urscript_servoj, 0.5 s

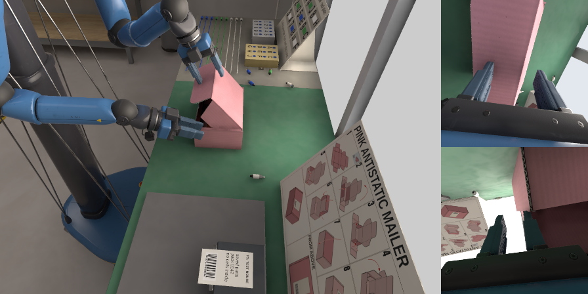R joints -11 -27 110 1 -16 0, 456 -145 99, 90 17 -39, -18 98 0, 29. L joints -35 9 117 -15 -105 -61, 477 -1 204, 42 0 -91, 91 1 42, 66. Torso joints 816. Base. Camera 569 -814 731, -5 69 -72, 100 8 1
servoj([-0.1840, -0.4754, 1.9258, 0.0108, -0.2810, -0.0079]) # right
rq_move(175) # right
servoj([-0.6172, 0.1652, 2.0383, -0.2533, -1.8395, -1.0575]) # left
rq_move(77) # left
set_torso([0.816])
set_base([0.000, 0.000, 0.0000])

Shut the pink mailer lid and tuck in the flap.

servoj([-0.1830, -0.4626, 1.8895, 0.0106, -0.2722, -0.0106]) # right
servoj([-0.6113, 0.1673, 2.0301, -0.2505, -1.8313, -1.0616]) # left
set_torso([0.815])
